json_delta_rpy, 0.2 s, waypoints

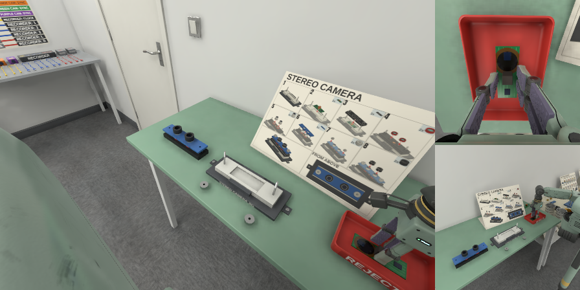R 585 -136 33, 0 0 -100, 100 -3 0, 31. Base. Camera 222 54 477, 59 49 -64, 63 -77 0

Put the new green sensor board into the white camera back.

{"arm": {"position": {"x": 0.0, "y": -0.2, "z": -0.1}, "grip": 0.29}, "base": {"forward": -0.1, "left": -0.1, "turn_left": 0.0}}
